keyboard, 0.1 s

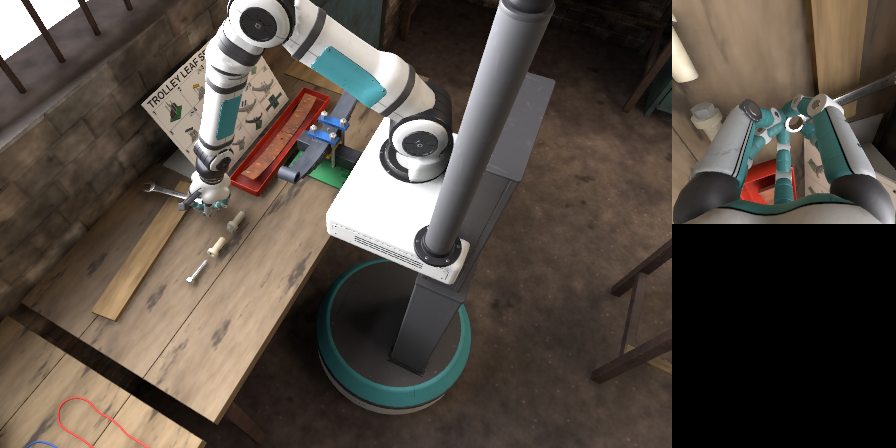R -355 1033 715, -29 95 8, -3 -9 100, 17, tips 0 -9 142, 15 -10 144, 15 25 148, -8 9 143, -7 -2 142. Base. Camera 1923, 0 85 53, 100 0 0

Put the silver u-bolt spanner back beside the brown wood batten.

> x15
